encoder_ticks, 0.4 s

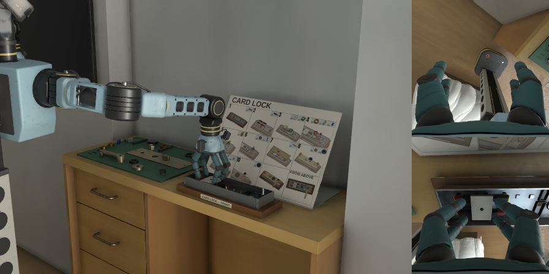R joints 83 107 -93 95 -89 80 -94, 307 -596 62, 0 0 -100, -14 -99 0, 48, tips 19 -32 131, 19 32 131, -19 32 131, -19 -32 131. L joints 128 86 -95 134 -64 111 -14, 299 300 257, 0 0 -100, 39 -92 0, 112, tips 19 66 131, 19 -66 131, -19 -66 131, -19 66 131. Torso joints 652. Base. Camera -967 -1399 613, 81 52 -27, 54 -84 0
2996,3264,989,3130,1038,2960,982,48,19,-32,131,19,32,131,-19,32,131,-19,-32,131,3505,3028,968,3574,1318,3313,1884,112,19,66,131,19,-66,131,-19,-66,131,-19,66,131,652,0,0,2048

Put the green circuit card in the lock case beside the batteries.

3001,3269,1015,3134,1040,2991,982,48,19,-33,131,19,32,131,-19,32,131,-19,-32,131,3505,3029,968,3574,1318,3313,1884,112,19,66,131,19,-66,131,-19,-66,131,-19,66,131,652,0,0,2048
